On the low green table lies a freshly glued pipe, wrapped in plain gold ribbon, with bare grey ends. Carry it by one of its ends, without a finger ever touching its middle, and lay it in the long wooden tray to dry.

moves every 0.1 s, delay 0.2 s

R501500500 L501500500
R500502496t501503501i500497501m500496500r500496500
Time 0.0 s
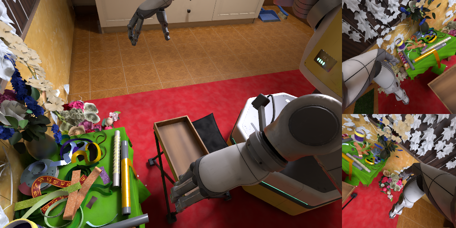C550 R489584408500600500403500474104t509490633i525612635m507613635r489613631e554544491 L524597285500600500597500526104t509510633i525388635m506387635r489387631e606582232

R498505489t501507501i500493501m500493500r500493500
R496510479500500501500t502510500i500490500m500490500r500490500 L500501500
R495514470500501501500t502510500i500490499m500490500r500490500
R494518463500501501500t502509500i500491499m500489500r500490500
R492519459500501502500t501509500i500491500m500489500r500490500
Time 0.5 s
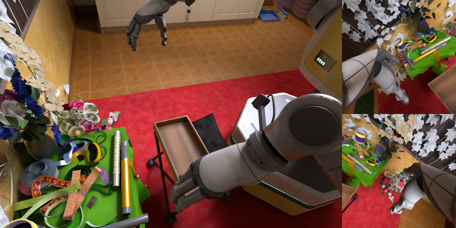C550 R487587401500600500403500474088t510499634i525602636m506604635r489604631e551546488 L524597285500600500596500526104t509510633i525388635m506387635r489387631e606582232

R492520457499501502500t502510500i500491500m500489500r500489500
R493519457499501502500t502510500i500490500m500489500r500489500
R493520457500502502500t502510500i500489500m500489500r500489500
R492520457499502503500t502510500i500489500m500489500r500489500
R492521457499501503500t502509500i500494500m500495500r500495500
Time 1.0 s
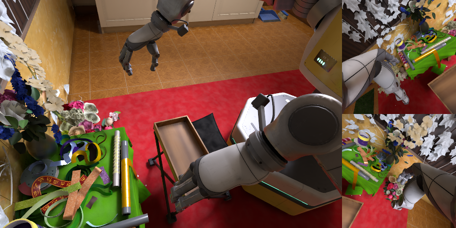C550 R482598379498600500403498476057t513514634i525587635m506586635r489587631e538555470 L524597285500600500597500526104t509510633i525388635m506387635r489387631e606582232

R492522458499501503500t501503500i500495500m500495500r500495500
R493523459499502503500t500502500i500496500r500497500
R493526461t500499500i500499500m500499500e494518460
R493529463499501502500t500508499i500496499m500498499e497520462
R494533466499502503500t500501500i500499500m500499500e500521465
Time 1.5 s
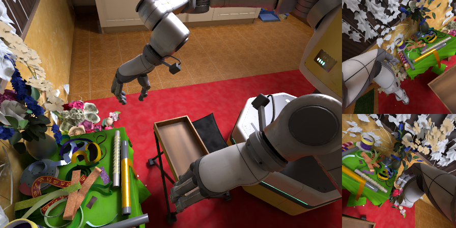C550 R476611354494600499402494480038t514523634i525576635m506576635r489577631e529564443 L524597285500600500597500526104t509510633i525388635m506387635r489387631e606582232

R494536469t500501500
R495540474499501502500t500508498i500495499m500497499
R497541481499501502500t500500501i500501500m500501500
R498539487499501502500i500501500m500501500
R499532493t499496501i500503501
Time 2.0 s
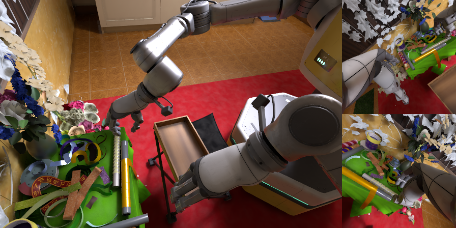C550 R472629339492600499402492482028t515529633i525573635m506574635r489576631e529573429 L524597285500600500597500526104t509510633i525388635m506387635r489387631e606581232

R499524498
R500514501
R500506501
hold
hold
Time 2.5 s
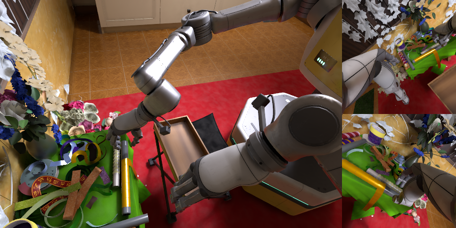C550 R471642336490600498402490483034t514526634i525576636m506576635r489576631e531580423 L524597285500600500597500526104t509510633i525388635m506387635r489387631e606581232

R501501501
R501506501500501501500
R500512501
R500517501e505512498
R501519501
R501516501
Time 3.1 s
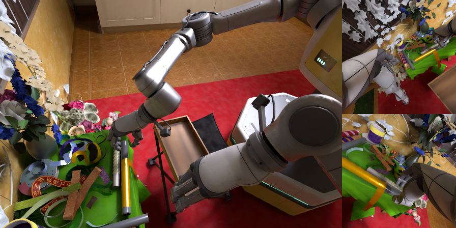C550 R471644336489599498402489483034t514526634i525576636m506576635r489576631e532581423 L524597285500600500597500526104t509510633i525388635m506387635r489387631e606581232

R500510501
R500507501
R501508501
R501508501
R501504500m500500501
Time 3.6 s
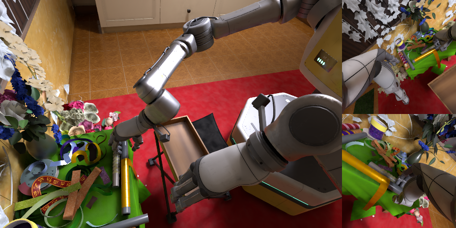C550 R471651336489599498402489483034t514526634i525576636m506576635r489576631e533585422 L524597285500600500597500526104t509510633i525388635m506387635r489387631e606581232

R501503500m500501501
hold
hold
Rt500502500i500498500m500499500r500498500
Rt501505500i500495500m500496500r500495500
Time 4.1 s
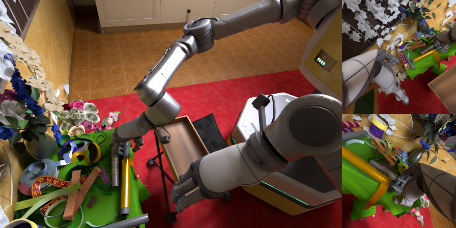C550 R471652336489599498402489483033t515526634i525576636m506575635r489576631e534586422 L524597285500600500597500526104t509510633i525388635m506387635r489387631e606582232

Ri500495500r500495500
Rt501504500i500494500m500496500r500495500
Rt501504500i500494500m500496501r500495500
Rt500499500i500499500r500495500
Rt501510497i499494498m500500499r500496500
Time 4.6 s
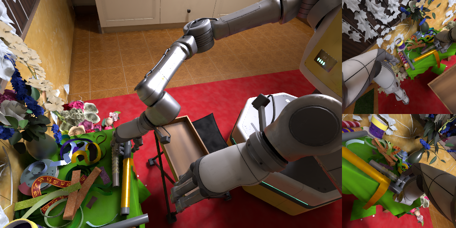C550 R471653336489599498402489483023t515530634i525570636m506569635r489569631e534586422 L524597285500600500597500526104t509510633i525388635m506387635r489387631e606582232

Rt502521494i499489496m500498498
R500501500t503529489i498484494m500495497r500496499
R500497500t503528490r500495498
R500491500t503528490i498484495m500494498
R500480500t503527490m500493498
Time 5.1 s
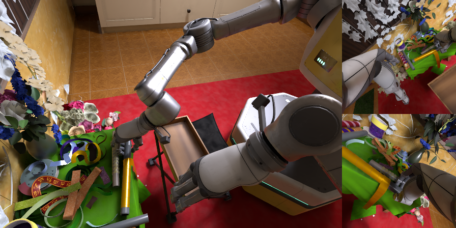C550 R471653336489599499402489483021t516532634i525569635m506569634r489567632e534586421 L524597285500600500597500526104t509510633i525388635m506387635r489387631e606582232

R500472501t503527490
R500472501t503527490m500494498
R501476500t502527490
R501486500t502527490
Rt502527490
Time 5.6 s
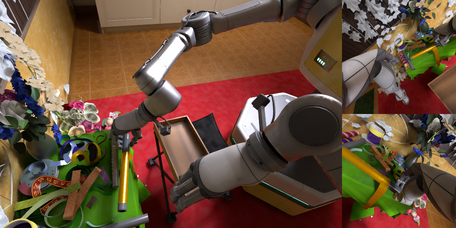C550 R471641336489599498402489483021t516532634i525569636m506568635r489566631e531580424 L524597285500600500597500526104t509510633i525388635m506387635r489387631e606581232

Rt502527490
Rt502527490
R502500501t502527490
R511499507t502527490
R522498514499498500500t502527490e502506521
R533498520499495499500t502527490
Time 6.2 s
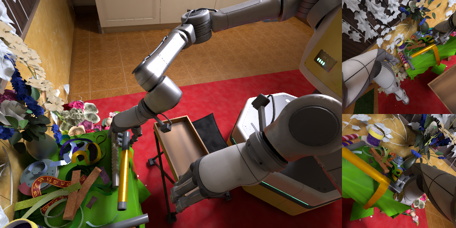C550 R472638336489599499402489483021t516532634i525569636m506568635r489566631e531578424 L524597285500600500597500526104t509510633i525388635m506387635r489387631e606582232

R540498524500493499500t502527490
R544499526500491498500t502527490
R546501525500489498500t502527490
R546502524500489498500t502527490e508501535
R546503523500490497500t502527490e509502532
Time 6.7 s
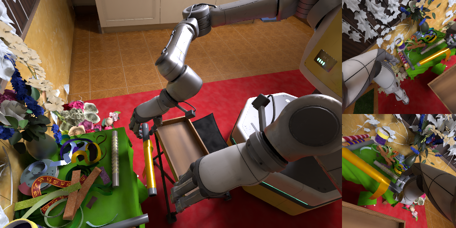C550 R490637346490599497404490474021t516532634i525569636m506568635r489566631e533579441 L524597285500600500597500526104t509510633i525388635m506387635r489387631e606582232

R544510522501491497500t502527490e510504528
R539517519501493498500t502527490
R529524514500496499500t502527490
R518529508t502527490
R508528504t502527490
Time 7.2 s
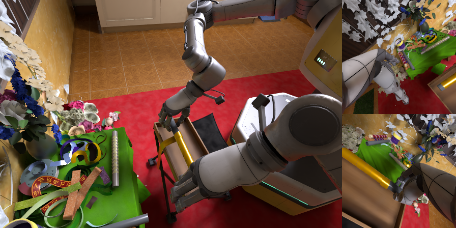C550 R514641357493600496410492457021t516532634i525569636m506568635r489566631e539582458 L524597285500600500597500526104t509510633i525388635m506387635r489387631e606581232

R503524502500500499500t502527490
R501517500t502527490
R501512500t502527490
R501506500t502527490
Rt502527490
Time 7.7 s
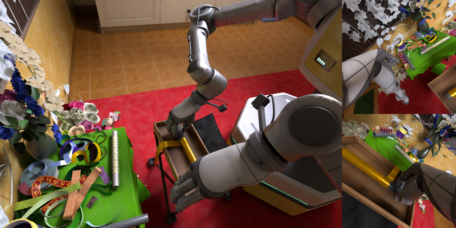C550 R519654359495600495410493456021t516532634i525569636m506568635r489566631e543588459 L524597285500600500597500526104t509510633i525388635m506387635r489387631e606581232

Rt502527490
Rt502527490
Rt502527490
Rt501523492i498486495r500496499
Rt500510497i499494498m500498499r500498500
Rt500499500i500501500m500501500r500501500
hold
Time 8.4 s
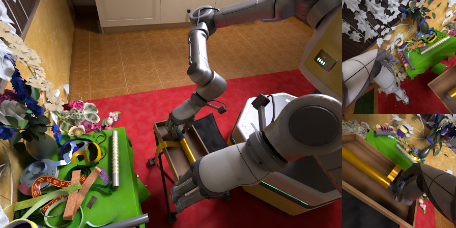C550 R519655359495600495410493456021t515532634i525569636m506568635r489566631e543589459 L524597285500600500597500526104t509510633i525388635m506387635r489387631e606581232

Ri500501500m500501500r500501500
Rt500500499i500501500m500501500r500501500
Rt500499500i500502500m500502500r500503500
Rt499495500i500506500m500506500r500508500
Rt499494500i500506499m500507500r500510500
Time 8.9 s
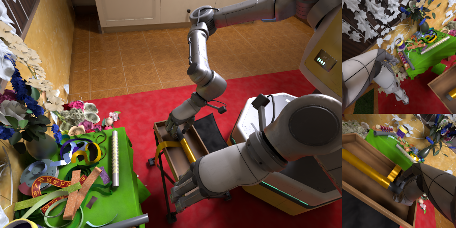C550 R519655359495600495410493456025t515529634i525571636m507570635r489568631e543589459 L524597285500600500597500526104t509510633i525388635m506387635r489387631e606581232

Rr500507500
Ri500502500
hold
R500500500
R500490500
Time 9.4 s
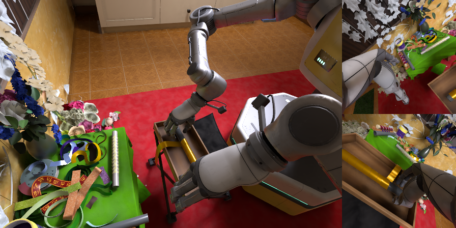C550 R519655359495600495410493456038t514524634i525578635m507578635r489578631e543589459 L524597285500600500597500526104t509510633i525388635m506387635r489387631e606581232

R500477501t500499501i500501500m500502501r500502500
R499464504t499495501i500505500m500505501r500505500
R497456508t499492500i500508500m500508500r500508500
R494456516t498490500i500510500m500510500r500510500
R490462524i500508500m500508500r500508500e501471525
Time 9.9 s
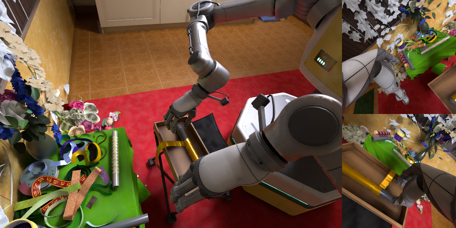C550 R519641361494600495410493456047t513519634i525583636m507582636r489583632e540580462 L524597285500600500597500526104t509510633i525388635m506387635r489387631e606581232

R489471525t499495500m500505500
R491481521
R495491513
R498497505
hold
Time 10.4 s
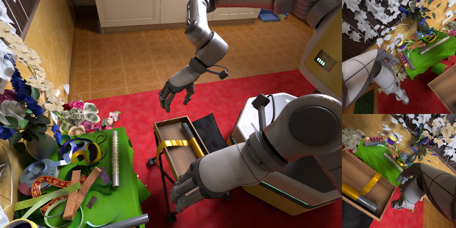C550 R514627372495600495410493456063t512511634i525590636m507591635r489591632e542570472 L524597285500600500597500526104t509510633i525388635m506387635r489387631e606582232

hold
hold
hold
hold
R501502500
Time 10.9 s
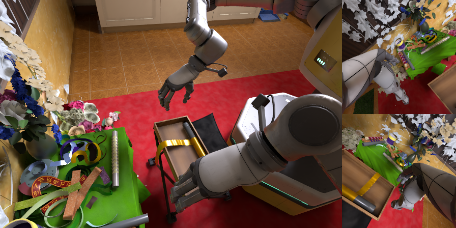C550 R514627372495600495410493456064t512511634i525590636m507591635r489591632e542568473 L524597285500600500597500526104t509510633i525388635m506387635r489387631e606582232

hold
hold
R500500500
hold
hold
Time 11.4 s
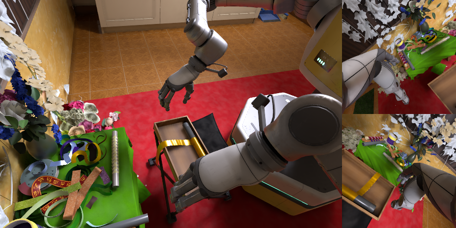C550 R514627372495600495410493456064t512511634i525590636m507591635r489591632e542569473 L524597285500600500597500526104t509510633i525388635m506387635r489387631e606582232

hold
hold
hold
hold
hold
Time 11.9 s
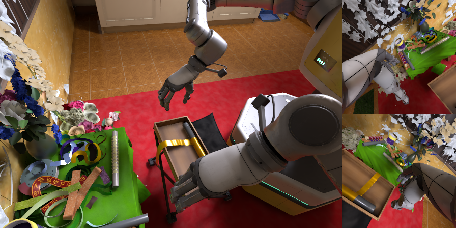C550 R514627372495600495410493456064t512511634i525590636m507591635r489591632e542569473 L524597285500600500597500526104t509510633i525388635m506387635r489387631e606582232

done
